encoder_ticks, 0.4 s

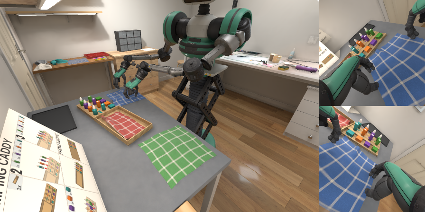R joints -22 35 28 110 51 -60 -10, 379 -446 43, 1 5 -100, 100 0 1, 39, tips 15 19 124, 23 74 125, 6 74 126, -10 40 66, -21 39 59. L joints 57 -12 -89 70 17 -72 76, 412 -246 45, 0 -6 -100, -96 27 -2, 39, tips 15 -20 124, 24 -74 126, 6 -74 126, -10 -40 66, -22 -39 59. Torso joints 299. Base. Camera 882 557 512, -57 -63 -52, -74 68 -2
1795,2451,2362,3305,2626,1366,1936,39,15,19,124,23,74,125,6,74,126,-10,40,66,-21,39,59,2700,1907,1040,2849,2244,1234,2909,39,15,-20,124,24,-74,126,6,-74,126,-10,-40,66,-22,-39,59,299,0,0,2048

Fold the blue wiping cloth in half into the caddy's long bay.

1793,2446,2358,3289,2628,1381,1922,40,15,20,124,23,74,125,6,74,126,-10,40,66,-21,39,59,2690,1897,1034,2830,2234,1246,2914,39,15,-20,124,24,-74,126,6,-74,126,-10,-40,66,-22,-39,59,299,0,0,2048
